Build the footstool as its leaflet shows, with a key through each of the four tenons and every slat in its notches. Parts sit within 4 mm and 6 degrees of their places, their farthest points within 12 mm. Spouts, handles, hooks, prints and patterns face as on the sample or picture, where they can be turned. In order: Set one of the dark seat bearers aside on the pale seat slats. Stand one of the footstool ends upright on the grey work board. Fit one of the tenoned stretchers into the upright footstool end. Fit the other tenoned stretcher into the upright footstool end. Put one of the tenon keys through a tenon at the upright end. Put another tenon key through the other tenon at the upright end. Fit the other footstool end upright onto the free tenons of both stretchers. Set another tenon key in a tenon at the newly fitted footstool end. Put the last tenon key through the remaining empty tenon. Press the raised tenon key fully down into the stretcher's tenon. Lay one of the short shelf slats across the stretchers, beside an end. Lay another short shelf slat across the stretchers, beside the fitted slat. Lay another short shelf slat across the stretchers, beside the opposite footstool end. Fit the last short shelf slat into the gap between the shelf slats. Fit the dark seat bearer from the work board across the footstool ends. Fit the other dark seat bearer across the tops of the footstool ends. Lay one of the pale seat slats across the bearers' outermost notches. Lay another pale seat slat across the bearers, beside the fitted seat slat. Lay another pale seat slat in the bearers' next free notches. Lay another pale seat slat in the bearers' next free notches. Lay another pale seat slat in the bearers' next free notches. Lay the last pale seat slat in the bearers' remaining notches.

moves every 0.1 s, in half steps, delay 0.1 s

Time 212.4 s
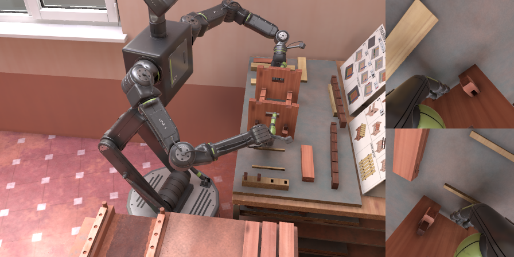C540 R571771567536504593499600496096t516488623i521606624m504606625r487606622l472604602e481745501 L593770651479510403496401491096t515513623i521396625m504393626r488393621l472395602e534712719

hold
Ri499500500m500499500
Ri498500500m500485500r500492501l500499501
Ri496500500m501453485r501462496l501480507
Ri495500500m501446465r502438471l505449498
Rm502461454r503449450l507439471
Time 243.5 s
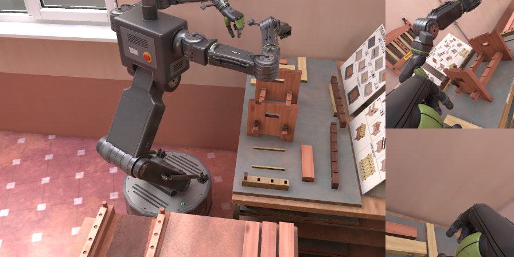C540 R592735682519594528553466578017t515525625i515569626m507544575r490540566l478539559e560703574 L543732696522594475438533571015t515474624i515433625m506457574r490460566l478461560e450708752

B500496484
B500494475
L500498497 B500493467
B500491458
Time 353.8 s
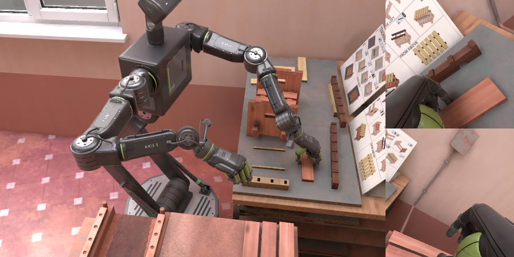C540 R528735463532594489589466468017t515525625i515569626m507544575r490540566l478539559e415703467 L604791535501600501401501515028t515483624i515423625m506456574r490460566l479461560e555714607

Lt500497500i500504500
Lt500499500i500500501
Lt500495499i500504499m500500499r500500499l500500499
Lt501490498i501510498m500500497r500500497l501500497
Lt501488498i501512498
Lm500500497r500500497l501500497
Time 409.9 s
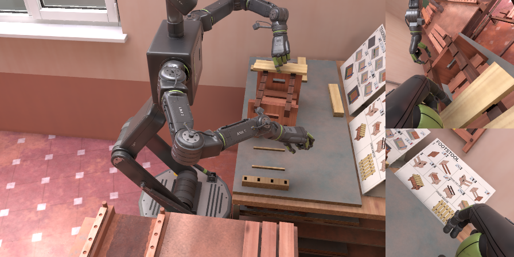C540 R588760523534594505593466513035t515522624i524572625m507572625r490540566l478539559e488708474 L586739630524597494525500597025t515481624i515428625m506455563r490458556l478459551e544697718

L499510499
L499510499
L497510500
L497510500
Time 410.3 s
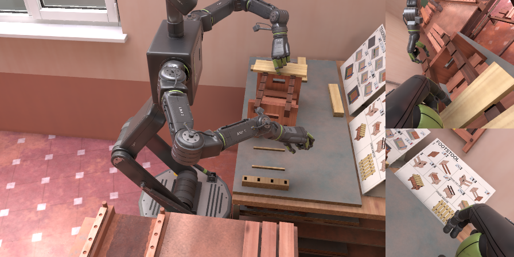C540 R589760523534594505593466513035t515522624i524572625m507572625r490540566l478539559e488708474 L586742629523597495525499597025t515481624i515428625m506455563r490458556l478459551e545698717

L499508501
L499504501t499487498r500499500
L499504501
hold
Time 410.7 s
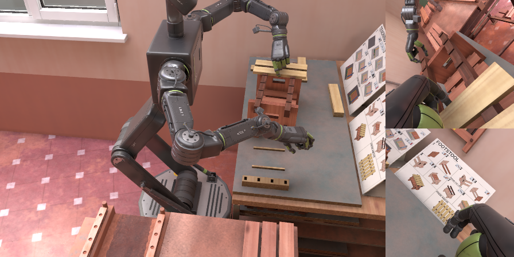C540 R588760523534594505593466513035t515522624i524572625m507572625r490540566l478539559e488708474 L586743629523597495525499597025t514481624i515428625m506455563r490458556l478459551e545699718

hold
Lt501500500i499495500l501500500
Lt501500500i499494500
Lt500499500i499494500
Lt499500500i499494500
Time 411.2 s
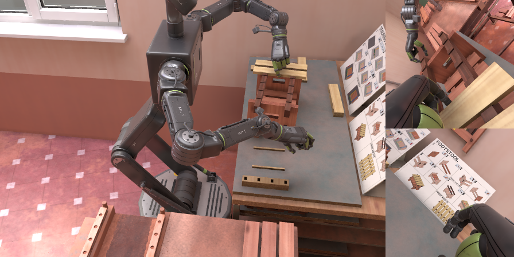C540 R588760523534594505593466513035t515522624i524572625m507572625r490540566l478539559e488708474 L586744629523597495525499597027t514481624i514424625m506455563r490457556l479459551e545699718

Lt499500500
Lt499500500
Lt501500500
Lt501500500
Lt500499500
Lt500499500
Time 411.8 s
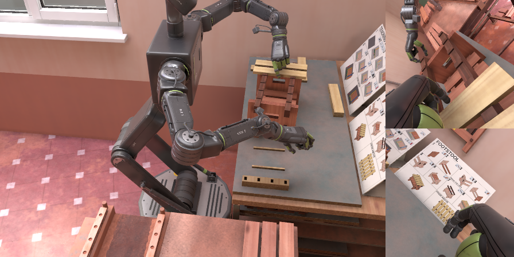C540 R588760523534594505593466513035t515522624i524572625m507572625r490540566l478539559e488708474 L586744629523597495525499597030t514482624i513419625m506455563r490457556l479459551e545699717

Lt499500500
Lt499500500
Lt499500500
L497500503t500499500
L494500503t500499500
L490496504t501500500e494494506
L484492504t501500500e494490503
L482482504500500500500
L480474505
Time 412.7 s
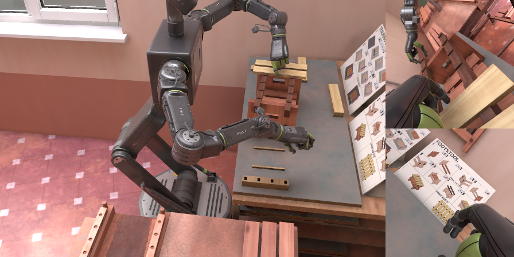C540 R589760523534594505593466513035t515522624i524572625m507572625r490540566l478539559e488709474 L585743630523597495525499597030t512482624i513419625m506455563r490457556l479459551e544698718

L486462508499494499500
L491462514500488500500i502500500
L497464520500480500500i502499500
L499470525500472500500i502499500
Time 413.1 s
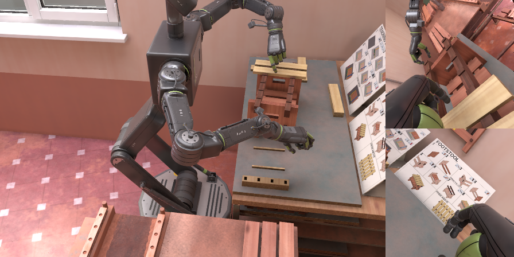C540 R588760523534594505593466513035t515522624i524572625m507572625r490540566l478539559e488709474 L582736632524597496520499598030t514482624i514419625m506455563r490457556l479459551e541696720

L502480531500466500500i502499500
L504490533500462500500i502499500
L504496533500462500500i502500500
L504498533500462500500i502500500
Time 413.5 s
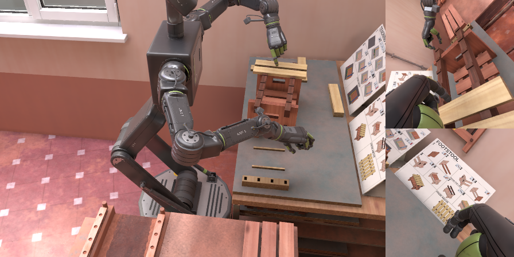C540 R588760523534594505593466513035t515522624i524572625m507572625r490540566l478539559e488709474 L583732638524597502496499600031t514482624i516417625m506455563r490457556l479459551e535695725

L505498531501462499500i502500500
L505498531501462499500i502500500e479492512
L504498533500462500500i502500500
L504498533499462499500i502500500
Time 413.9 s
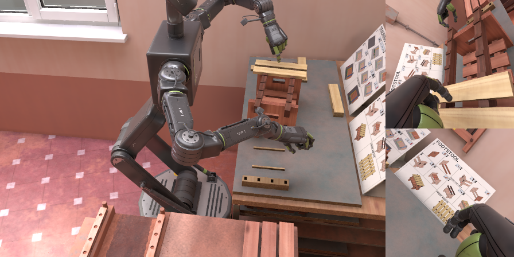C540 R588760523534594505593466513035t515522624i524572625m507572625r490540566l478539559e488709474 L584732645522597509468499595031t514482624i519417625m506455563r490457556l479459551e530695728

L504500533500464500500
L505498531500464500500
L505500531500462500500
L505504531501462499500
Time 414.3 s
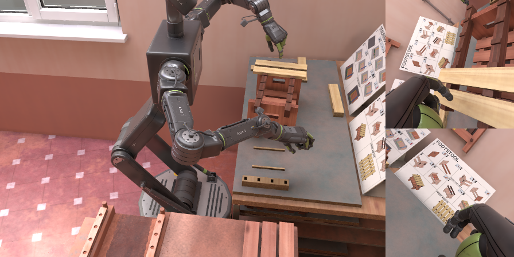C540 R588760523534594505593466513035t515522624i524572625m507572625r490540566l478539559e488709474 L585732652519597514443499582030t514482624i521417625m506455563r490457556l479459551e526695731

L504510533501462499500
L504516533500462500500
L504524533500462500500
L506528533500462500500
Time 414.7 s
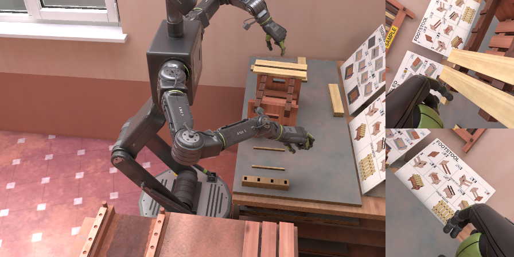C540 R588760523534594505593466513035t515522624i524572625m507572625r490540566l478539559e488708474 L586735660515597519421499562030t514482624i521417625m506455563r490457556l479459551e524696732

L506530533500462500500
L504530533500462500500
L504530533501464499500
L504530533501464499500
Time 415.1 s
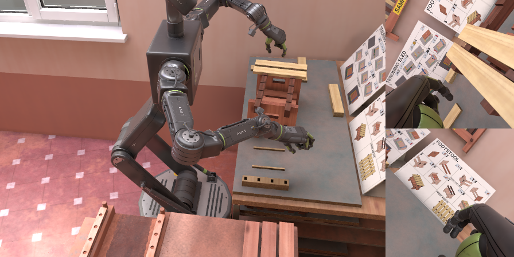C540 R589760523534594505593466513035t515522624i524572625m507572625r490540566l478539559e488709474 L588742667508597522407499537030t514482624i521417625m506455563r490457556l479459551e523698732

L505528531500462500500
L506528533500462500500
L506530533500462500500e509500497
L505530534500462500500e510500496
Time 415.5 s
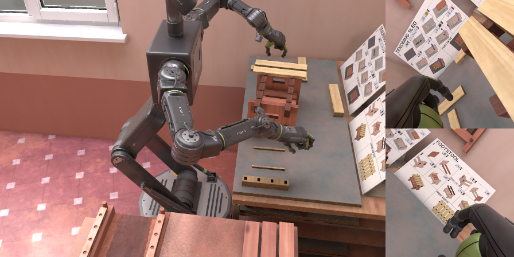C540 R589760523534594505593466513035t515522624i524572625m507572625r490540566l478539559e488708474 L589748674502597524400500509030t514482624i521417625m506455563r490457556l479459551e524700732

L505528534501462499500e513502493
L504530533501462499500
L506528533500462500500
L506528533500464500500
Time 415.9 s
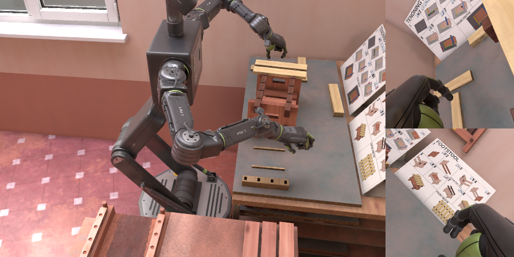C540 R588760523534594505593466513035t515522624i524572625m507572625r490540566l478539559e488709474 L590756682495597524402500480030t514482624i521417625m506455563r490457556l479459551e527700730

L505530534500464500500
L504530533500462500500
L505530534500462500500
L505530534500462500500
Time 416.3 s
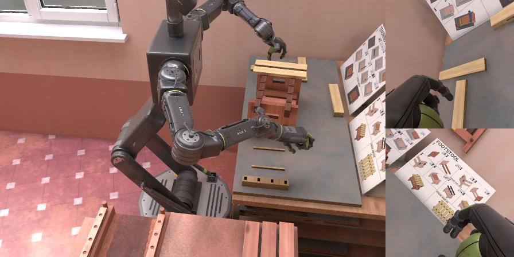C540 R589760523534594505593466513035t515522624i524572625m507572625r490540566l478539559e488709474 L591762689489597521412500453030t514482624i521417625m506455563r490457556l479459551e530702729

L505530534500462500500
L505530534500462500500
L505530534501464499500e519504488
L505528534501464499500
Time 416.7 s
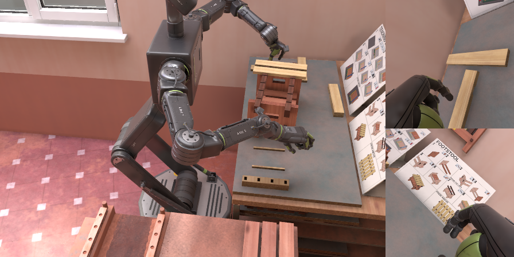C540 R589760523534594505593466513035t515522624i524572625m507572625r490540566l478539559e488709474 L592770696483597516429499430030t514482624i521417625m506455563r490457556l479459551e533704727

L504528533500462500500
L504530533500462500500
L505528534500462500500
L505528534500464500500
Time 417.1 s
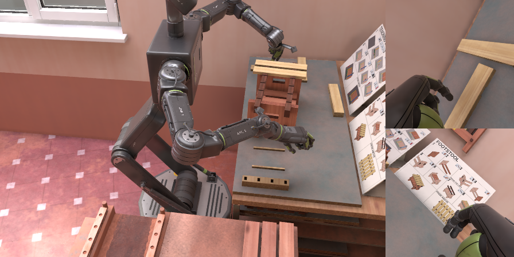C540 R589760523534594505593466513035t515522624i524572625m507572625r490540566l478539559e488708474 L593776704479597511451500413030t514482624i521417625m506455563r490457556l479459551e536706725

L504526533500466500500
L504522527500470500500
L501516518500480500500
L500508511500488500500
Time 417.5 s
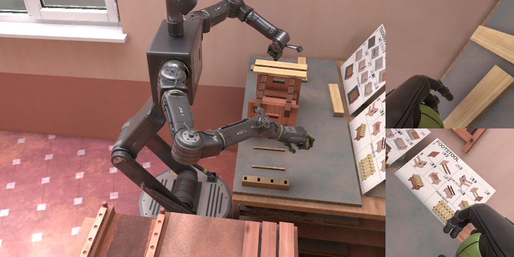C540 R589760523534594505593466513035t515522624i524572625m507572625r490540566l478539559e488708474 L595783710477597506475500403030t514482624i521417625m506455563r490457556l479459551e539709722

L500502506501494499500
hold
L499498499500500500500
hold
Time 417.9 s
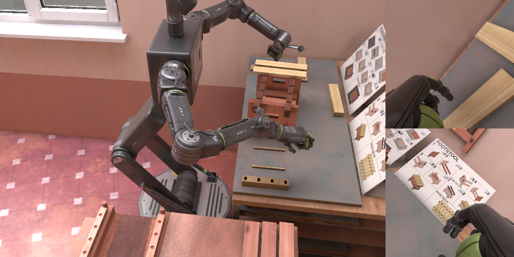C540 R588760523534594505593466513035t515522624i524572625m507572625r490540566l478539559e488708474 L595784712477597504481500402030t514482624i521417625m506455563r490457556l479459551e540709722

Lt501508500i495500500m500501508r500502507l500502506
L497504500
L497510500t501506500i495500500m500500507
L497516500501500501500i498500500m500500505r500500502l500500502
L497522500r500500502l500500502
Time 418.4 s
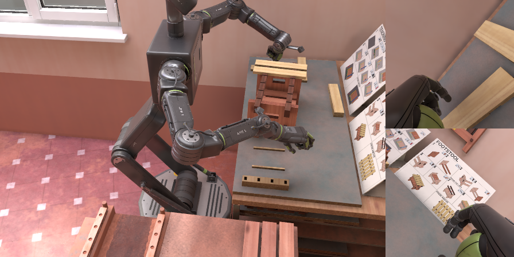C540 R588760523534594505593466513035t515522624i524572625m507572625r490540566l478539559e488708474 L595785712476597504481500402037t515489624i516417625m506456571r490459563l478461557e540710721

L497522500r500500502e507504493
L497518500e506504494
L499512499r500501501l501500501e504502496
L497508500r500501501
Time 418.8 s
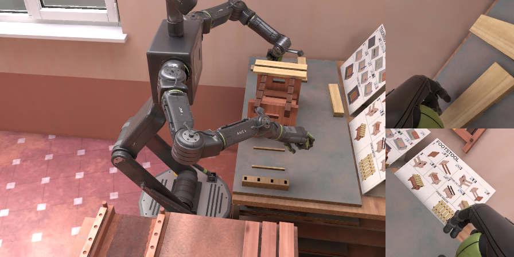C540 R589760523534594505593466513035t515522624i524572625m507572625r490540566l478539559e488708474 L595790712476597505481500402038t515489625i515417625m506456574r490459565l478461559e541711720

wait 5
L499498499
hold
hold
hold
Lt500495500i500505500
hold
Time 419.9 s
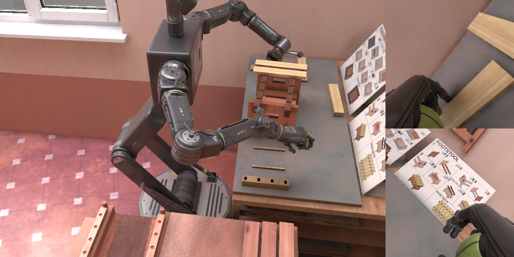C540 R589760523534594505593466513035t515522624i524572625m507572625r490540566l478539559e488708474 L595791712476597505481500402038t515489624i515417625m506456574r490460566l479461560e542711720

Li500505500
L497498500t500496500i500505500
Li500505500
Lt500496500i500499500
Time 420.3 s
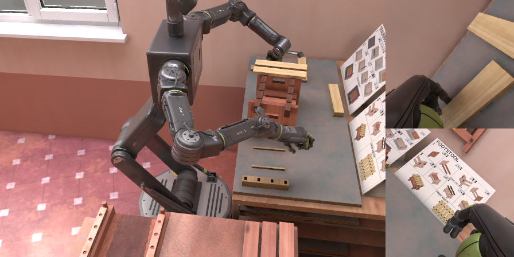C540 R588760523534594505593466513035t515522624i524572625m507572625r490540566l478539559e488708474 L595791712476597505481500402030t515485625i515423625m506456574r490460566l479461560e542711720

Lt500496500i500498500
Lt500495500
Lt500498500i500503500
Lt501494499i501508499m500500499r500500499l500500499
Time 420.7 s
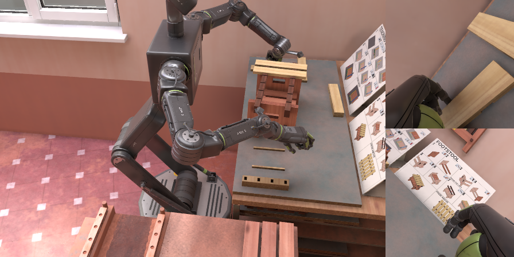C540 R588760523534594505593466513035t515522624i524572625m507572625r490540566l478539559e488708474 L595791711476597505481500402027t515481625i515423625m506456574r490460566l479461560e542711720

Lt501489498i501513498m500500497r500500497l500500497
Lt501488497i501512498l501500497
L499496501t501486497i501513498m500500497r500500497
L499492501m500500497r500500497l501499498
L499484499m500500497l500500498
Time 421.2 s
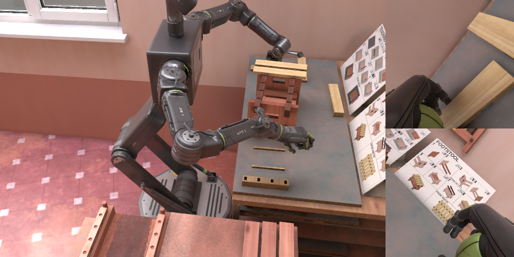C540 R589760523534594505593466513035t515522624i524572625m507572625r490540566l478539559e488708474 L594791712476597505481500402024t515480624i515426625m506456571r490460563l479461557e542711720

L499472499m500500497r500500497l500500498
L497460494m500500497l500500498
L496448484m500500497r500499497l500499498
L495436469
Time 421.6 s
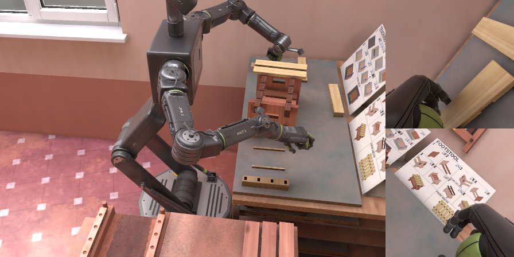C540 R589760523534594505593466513035t515522624i524572625m507572625r490540566l478539559e488708474 L595786711476597505481500402024t515479624i515426625m506456567r490460560l479460554e541710721

L493430452m500500497r500499498l500499498
L490426438500502500500
Re503500500 L489424428e524470479
L489424422501502501500m500499499r500499499l500499499e533454468
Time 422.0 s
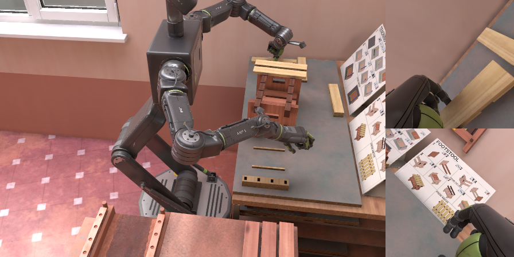C540 R589760523534594504593466513035t515522624i524572625m507572625r490540566l478539559e488708474 L593772701476597505481500402024t515479624i515426625m506456563r490459557l478459552e542706720

L489422422e533444465
Re500504500 L489422425e532430458
L489426425500502500500r499498499e528424454
L488424423e524420447
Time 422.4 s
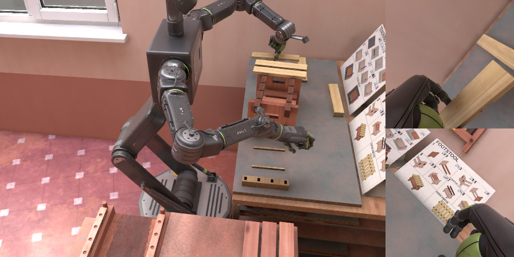C540 R589760523534594505593466513035t515522624i524572625m507572625r490540566l478539559e488708474 L591756684476597506480501402024t515479624i515426625m506455562r490458556l478458551e549694713

L488422423e520412437
L489430422e516414430
L488436418500502503500e510416421
L488446412e508424412
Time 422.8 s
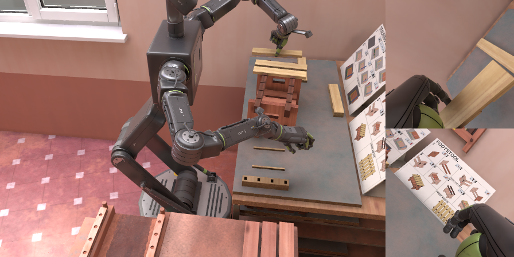C540 R588760523534594505593466513035t515522624i524572625m507572625r490540566l478539559e488709474 L589740667477597506479501402024t515479624i515426625m506455562r490457555l478458551e553675700

L488460406e510448413
L485474401500502500500e513462410
L485486398e511470404
L487496399e512488405
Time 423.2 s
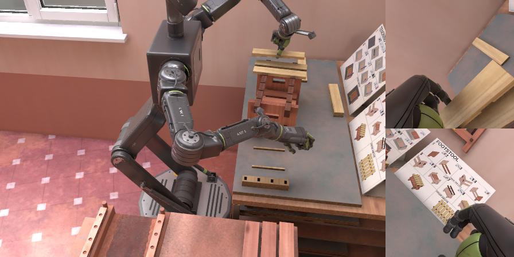C540 R588760523534594505593466513035t515522624i524572625m507572625r490540566l478539559e488709474 L587731646476597507477501403024t515479624i515426625m506455562r490457555l478458551e555662680

L485510401e516508413
L485520409497502500500e517518420
L489528425e514522431
L493530446500502500500
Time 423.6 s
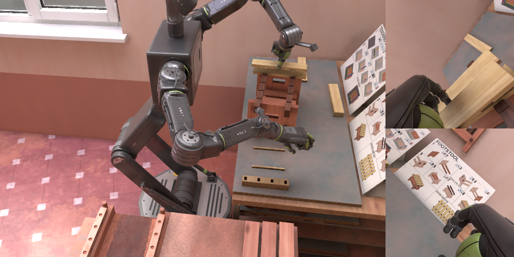C540 R588760523534594505593466513035t515522624i524572625m507572625r490540566l478539559e488709474 L584733624476597507476501403024t515479624i515426625m506455562r490457555l478458551e558662661

L494526467
L495516486
hold
Lt500488498
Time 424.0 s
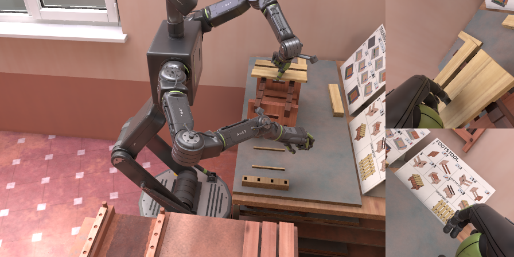C540 R589760523534594505593466513035t515522624i524572625m507572625r490540566l478539559e488709474 L583739615476597507475501403024t515479624i515426625m506455562r490457555l478458551e560666652

hold
L499498501
L499500501
L499502501
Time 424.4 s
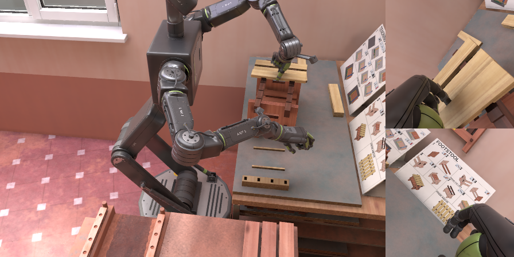C540 R588760523534594505593466513035t515522624i524572625m507572625r490540566l478539559e488709474 L583739615476597507475501403024t515480624i515426625m506455562r490457555l478458551e560666652

L497504503499502499500
L497508503
L497510500
L497512500
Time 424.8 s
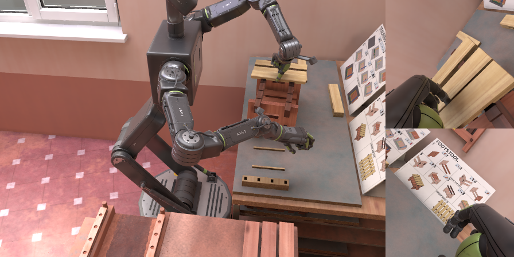C540 R588760523534594505593466513035t515522624i524572625m507572625r490540566l478539559e488709474 L583740615477597507474501403024t515480624i515426625m506455562r490457555l478458551e560667652

L499510501501500499500
L498508504
L497506503
L499504501
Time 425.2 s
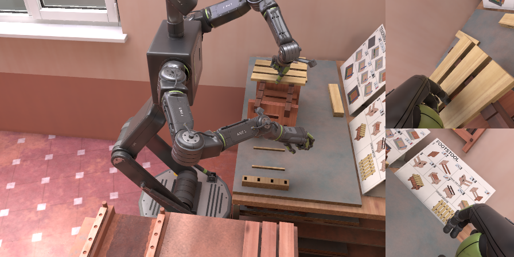C540 R588760523534594505593466513035t515522624i524572625m507572625r490540566l478539559e488709474 L583743615477597508474501403024t514479624i515426625m506455562r490457555l478458551e560668652

L499502501
hold
hold
Lt498512500i500501500l501500500
Lt498511500i500501500
